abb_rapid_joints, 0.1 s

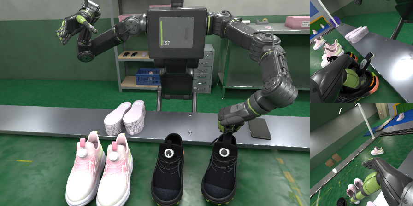R joints -2 62 47 144 -118 83 -71, 395 -346 395, 72 56 -41, 60 -80 -5, 96, tips 15 -12 123, 21 106 124, 4 106 125, -13 107 122, -28 104 102. L joints 80 24 -89 37 124 -94 -90, 541 198 93, -20 4 -98, 25 97 -1, 0, tips 17 -39 122, 17 -54 123, 6 -45 63, -10 -42 58, -21 -41 53. Torso joints 397. Camera 1147 40 513, -88 -13 -46, -13 99 -3
T_ROB_R: MoveAbsJ [-1.5,61.5,47.1,143.7,-118.2,83.4,-71.4], vmax, fine, tool0;
T_ROB_R: g_MoveTo 96.0;
T_ROB_R: Set_thumb [14.9,-12.0,123.1];
T_ROB_R: Set_index [21.1,105.6,124.2];
T_ROB_R: Set_middle [3.9,106.3,125.3];
T_ROB_R: Set_ring [-12.5,106.7,121.6];
T_ROB_R: Set_little [-28.2,104.3,102.2];
T_ROB_L: MoveAbsJ [80.0,24.3,-88.9,36.7,124.1,-93.5,-90.2], vmax, fine, tool0;
T_ROB_L: g_MoveTo 0.0;
T_ROB_L: Set_thumb [17.1,-38.8,122.0];
T_ROB_L: Set_index [16.7,-53.5,122.8];
T_ROB_L: Set_middle [6.3,-44.9,63.3];
T_ROB_L: Set_ring [-10.1,-41.9,58.2];
T_ROB_L: Set_little [-21.5,-40.8,52.9];
Set_torso [396.6];

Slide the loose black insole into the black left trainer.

T_ROB_L: MoveAbsJ [79.7,24.6,-88.5,37.2,124.0,-92.3,-90.9], vmax, fine, tool0;
T_ROB_L: Set_thumb [17.1,-49.8,118.0];
T_ROB_L: Set_index [18.7,-43.5,118.9];
T_ROB_L: Set_middle [6.8,-45.0,64.3];
T_ROB_L: Set_ring [-10.2,-42.7,56.4];
T_ROB_L: Set_little [-21.5,-41.8,50.9];
